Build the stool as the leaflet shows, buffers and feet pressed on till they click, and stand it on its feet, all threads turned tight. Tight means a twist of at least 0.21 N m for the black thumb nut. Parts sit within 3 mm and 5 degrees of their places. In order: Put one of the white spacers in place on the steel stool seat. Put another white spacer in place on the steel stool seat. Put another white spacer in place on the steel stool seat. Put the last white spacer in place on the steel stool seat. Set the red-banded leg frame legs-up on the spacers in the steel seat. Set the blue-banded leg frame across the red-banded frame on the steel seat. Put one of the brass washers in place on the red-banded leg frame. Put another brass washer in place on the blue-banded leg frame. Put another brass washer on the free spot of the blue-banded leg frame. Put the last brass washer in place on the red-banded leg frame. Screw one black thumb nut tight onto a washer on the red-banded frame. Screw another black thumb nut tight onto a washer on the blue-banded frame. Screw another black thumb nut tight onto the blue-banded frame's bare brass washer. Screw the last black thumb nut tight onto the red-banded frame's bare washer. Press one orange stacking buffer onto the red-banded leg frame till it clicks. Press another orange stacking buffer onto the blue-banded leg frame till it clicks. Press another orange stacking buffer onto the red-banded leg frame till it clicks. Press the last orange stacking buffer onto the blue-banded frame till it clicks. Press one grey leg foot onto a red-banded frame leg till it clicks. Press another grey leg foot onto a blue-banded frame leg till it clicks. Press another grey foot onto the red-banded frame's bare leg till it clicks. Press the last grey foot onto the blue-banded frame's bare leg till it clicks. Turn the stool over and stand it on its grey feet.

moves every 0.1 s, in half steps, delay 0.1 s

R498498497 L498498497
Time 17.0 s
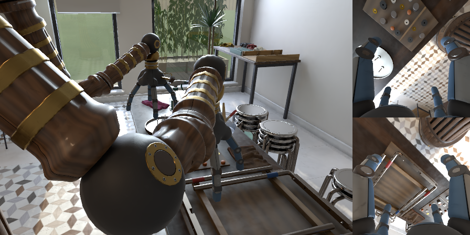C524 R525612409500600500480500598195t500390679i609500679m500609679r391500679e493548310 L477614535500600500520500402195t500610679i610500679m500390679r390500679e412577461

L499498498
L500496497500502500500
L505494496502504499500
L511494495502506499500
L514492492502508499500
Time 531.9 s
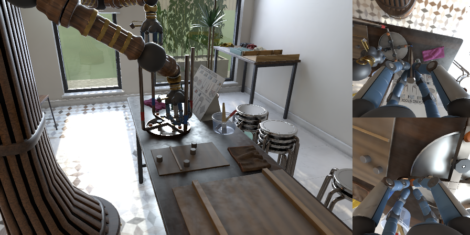C524 R510654579514597480520517597019t500481679i520500679m500520679r482500679e480550496 L469569636500600500406500533014t500516679i517500679m501483680r483500679e383502694

Rt500504500i496500500m500495500r506500500 Lt499488493
R499500498t500504500i495500500m500495500r506500500 Lt499488493
R497508500t500504500i495500500m500495500r506500499e498498514 Lt499488494
R496512501t500504500i495500500m500495500r506500499 Lt499488494i485500492
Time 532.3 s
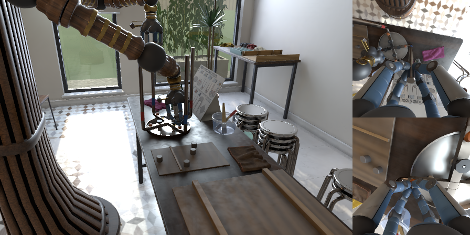C524 R510654579514597480520517597009t500486679i515500679m500515679r488500680e480550496 L469569636500600500406500533014t500516679i517500679m500483680r483500679e383502694

R497512500t500505500i495500500m500494500r506500499 Lt499488493
R499510498t500505500i494500500m500493499 Lt499488493
R499512496t500506499i494500499m500493498r503500498 Lt499488493
R499518496t500512493i484501490m500482489r519500489 Lt499488493
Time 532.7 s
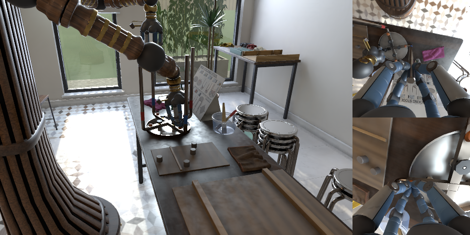C524 R509656580514597480520517597004t500488681i511499681m500512681r489500681e480550498 L469569636500600500406500533014t500516679i517500679m500482680r483500679e383502694

R499522496t500528478i462501468m500460467r542500466 Lt499488493i484500491m499519490r517501491
R501526494t500528479i462501469m500461468r541500467 Lt499486492i482500489m499521488r519501489
Rr542500467 Lt499485491i480500488m499523486r521501488
R500520493t500529479i462501469m500463469r543501465 Lt499486492i482500490m499521488r519501489
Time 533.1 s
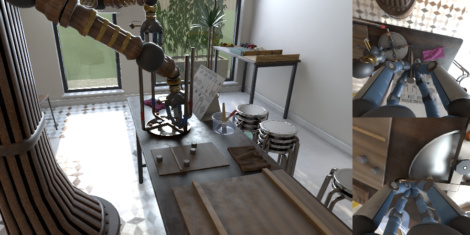C524 R509656580514597480520517597000t500489680i511499679m500508678r489499681e479551499 L469569636500600500406500533013t500516679i517500678m500482680r483500679e383502694

R500508493t500530478i461501468m500462468r544501464 Lt499485491i480500488m499523486r521501487
R500496493i460501467m500461467r545501463 Lt499486492i482500490m499521488r519500489
R499494496t500531477i459501466m500460466r545501462 Lt499489494i486500492m500518490r516500491
Ri458501465m500459465r546500461 Lt499487493i483500491m499520489r518500490
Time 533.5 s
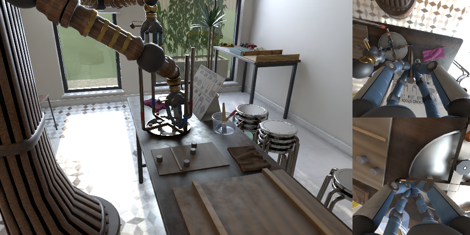C524 R510656580514597481520517597000t500489680i510499679m500508678r489500681e480551498 L469569636499600500406499533013t500516679i517500679m500483680r484500679e383502694

Rt500532476i458501464m500459464r547500460 Lt499485492i481500489m499522488r520500489
Rt500532475i457501462m500458462r548500458 Lt498484490i479500487m499524486r522500487
R499496496t500530477i458501463m500459463r547500459 Lt499490495i487500493m499515492r513500493
Rt500517486i472501477m500473477r532500474 Lt500497499i496500498m500504498r504500498
Rt500495496i499500493m500501493r503500491 L498496497t500501500i501500500m500499500r499500500
Rt500480501i517500500m500519500r483500498 Lt500501500i501500500m500499500r499500500
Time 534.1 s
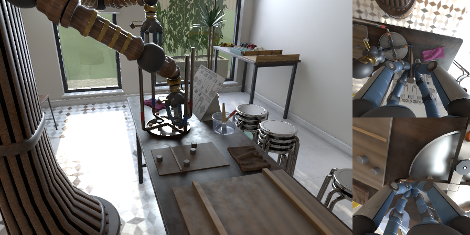C524 R510656580514597481520517597000t500491678i511500679m500509678r489500680e480551497 L469569636500600500406500533014t500516679i517500679m500482680r483500679e383502694

R496490498t500481502i518501501m499520502r481500500 L498494497t500502499i502500499m500499499r498500499
R492476503t500486503 L498476497t500502499i502500499m500498499r498500499
R486460515501500502500i507500502m500508502r492500502 L499456498t500506499i506500500m500494499r494500499
R464462538505498504500e502484523 L498442497t500511500i511500500m500489499r489500500
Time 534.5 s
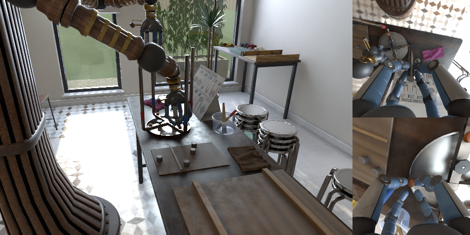C524 R509654580514597480520517597036t500472678i527500678m500527678r473500678e480550497 L469567636500600500406500533019t500519679i520500678m501480680r481500679e383501694

R440474553510498507500e495494523 L494438499t500515500i515500500m500486499r485500500
R427492535519500513500e492520486 L482440506500504500500m500489500
R427508498524500517500e496536439 L464448516500510500500
R449506446519500513500 L437476528500516500500
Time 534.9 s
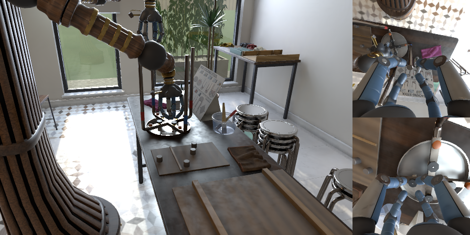C524 R497648590508599489518510598040t500470679i530500679m500530679r470500679e480550497 L467554637500600500406500534047t500534679i533500678m501467678r467500679e382494695

R467502406511500509500 L418508537500522500500
R476500391507500507500 L417538535500524500500e402530511
R479500392 L425560529500524500500
R485500393501500502500e493508394 L441576518501522502500
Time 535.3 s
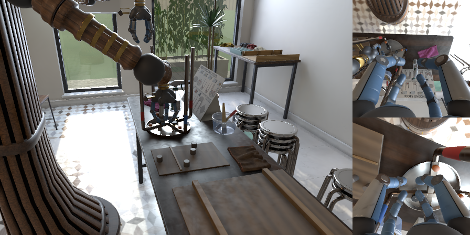C524 R488649570501600500518500598040t500470679i530500679m500530679r470500679e479557465 L450556645501600500414501551051t500536679i536500678m501465679r465500679e357499697

R492504393500496503500e495500400 L457590506501520502500
R517502397500482503500e499482412 L472596495501518502500
R544500404498470501500e506466429 L481596487501516502500
R569500418498460501500e517456451 L483598480500514500500
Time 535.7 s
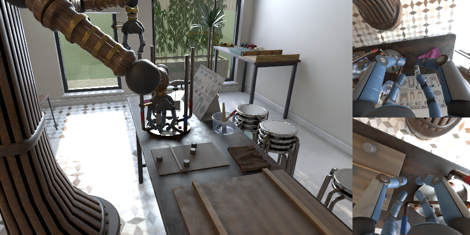C524 R488649551501600501512499599040t500470679i530500679m500530679r470500679e478556448 L441574647500600500422500562051t500536679i536500678m501465679r464500679e350509696

R583500438498452501500 L484596477502512499500
R593500451498448501500 L484594474502512499500e500544490
R596502458498446501500 L483594470500514500500
R595508461500448500500 L482594464500514500500
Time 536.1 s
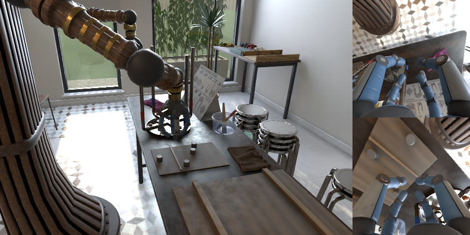C524 R506650536500600501476499597040t500470679i530500679m500530679r470500679e482546440 L438597642500600500429500570051t500536679i536500678m501464679r464500679e348520694

R583516465502454499500 L479592461502512499500
R557524474500466497500 L480588458502512499500
R533528484499480498500 L477588455500514500500
R513518493e503502515 L477588455500514500500
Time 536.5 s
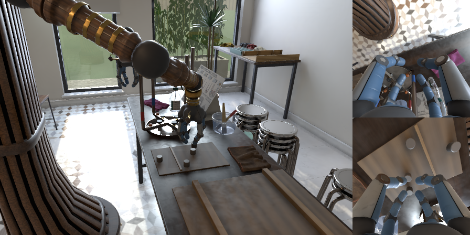C524 R524654530499600500445499583040t500470679i530500679m500530679r470500679e485541441 L434618634500600500436500577051t500536679i536500678m501464679r464500679e348531691

R502504496500498497500 L479586454499512498500
L478580452499512498500
L479572454502512499500
L483558463502510499500
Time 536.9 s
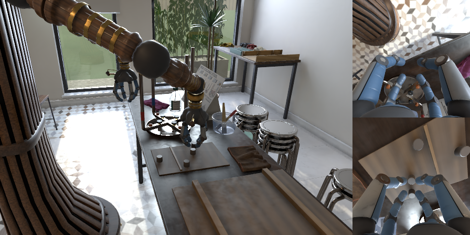C524 R526656529500600500442500581040t500470679i530500679m500530679r470500679e485541442 L430638624500600499445501583051t500536679i536500678m501464679r464500679e350542686

L489540474500506500500
L492518486
R497498500
hold
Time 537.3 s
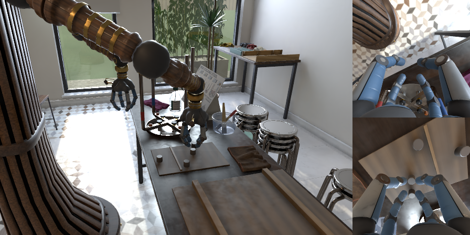C524 R526656529500600500442500581040t500470679i530500679m500530679r470500679e485541442 L427648619500600500449500586051t500536679i536500678m501464679r464500679e352547684

hold
R499516498
R499534498
R499540498
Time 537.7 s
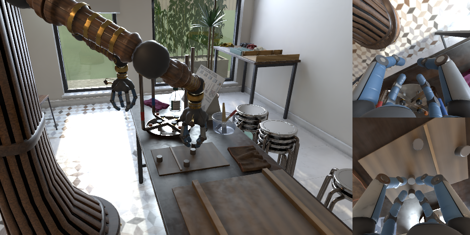C524 R526659529500600500442500581040t500470679i530500679m500530679r470500679e485544444 L427648618500600500449500586051t500536679i536500678m501464679r464500679e351547684

R500534497
R498526497
R499516498
R499506498
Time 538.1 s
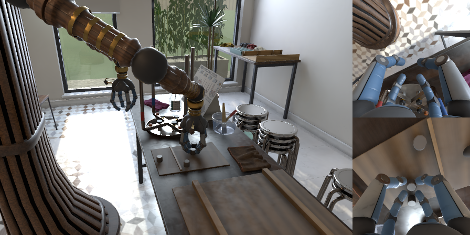C524 R526666529500600500442500581040t500470679i530500679m500530679r470500679e483547446 L427648619500600500449500586051t500536679i536500678m501464679r464500679e351547684

hold
hold
hold
Rt500505500i494500500m500495500r506500500
Rt500511500i488500500m500489500r511500500
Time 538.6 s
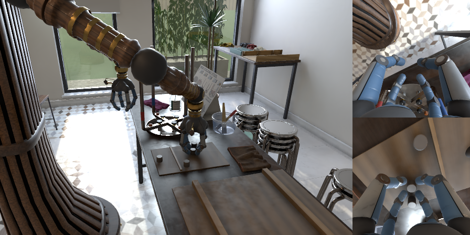C524 R526667529500600500442500581038t500471679i529500679m500529679r471500679e483547446 L427648619500600500449500586051t500536679i536500678m501464679r464500679e351547684

Rt500502499i496500498m500497498r503500498
Rt500508496i487500494m500488494r512500494
Rt500504500i499500500m500500501r501500500
Rt500500501i502500501m500504502r497500501
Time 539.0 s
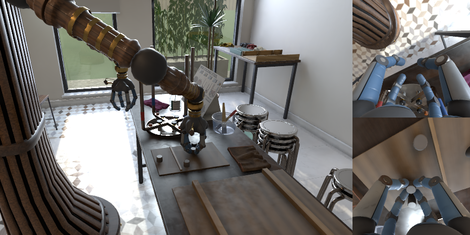C524 R526666529500600500442500581024t500478677i521500678m500521677r478500677e483547446 L427648619500600500449500586051t500536679i536500678m501464679r464500679e351547684

Rt500502498i492500496m500494496r507500496
Rt500509494i481500489m500481489r518500490
Rt500514491i476500485m500477486r523500486
Ri478501487m500480489
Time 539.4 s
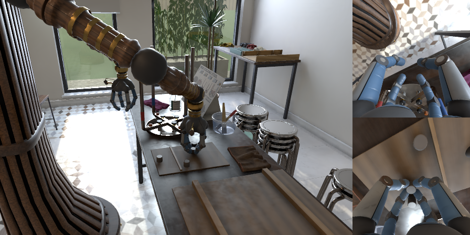C524 R526666529500600500442500581022t500479677i520499677m500521676r479499677e483547446 L427648619500600500449500586051t500536679i536500678m501464679r464500679e351547684

Rm500481489r521501488
hold
Rr521500488
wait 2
R497488500
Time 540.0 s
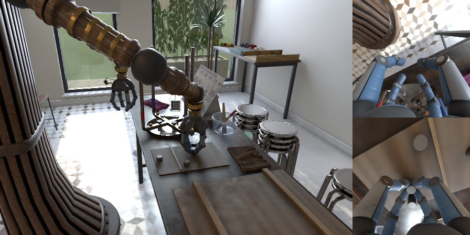C524 R526666529500600500442500581021t500480676i520499677m500521676r479500677e483547446 L427648619500600500449500586051t500536679i536500678m501464679r464500679e351547684

R497476500e507484500
R499460498
R500444497
R498422504
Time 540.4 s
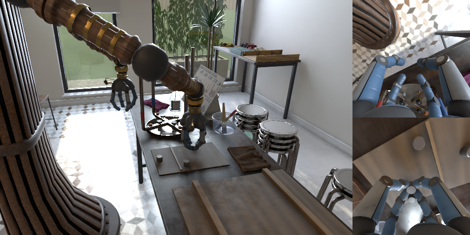C524 R526660529501600500442500581021t500480676i520499677m500521676r479500677e484544444 L427648619500600500449500586051t500536679i536500678m501464679r464500679e351547684

R498404511e520454490
R499396516e524444495 L499498498
R500392517e522444496
R500390517500498503500e520448500
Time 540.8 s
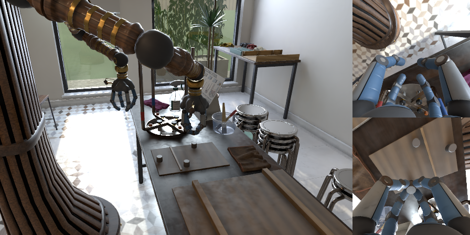C524 R526639532501600500442500581021t500480676i520499677m500521676r479500677e488534440 L427648618500600500449500586051t500536679i536500678m501464679r464500679e351547684

R500392517e518446502
R500392520e518444504
R500392520e517448510
R498392521e517446513
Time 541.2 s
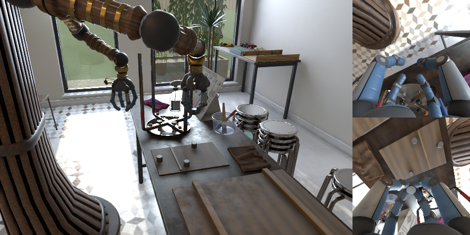C524 R526612537500600500441500581021t500480676i520499677m500521676r479500677e493518440 L427648618500600500449500586051t500536679i536500678m501464679r464500679e352547684

R499392523t500512493i478500487
R499392523
R499392523e513444518
R499392523e512440521
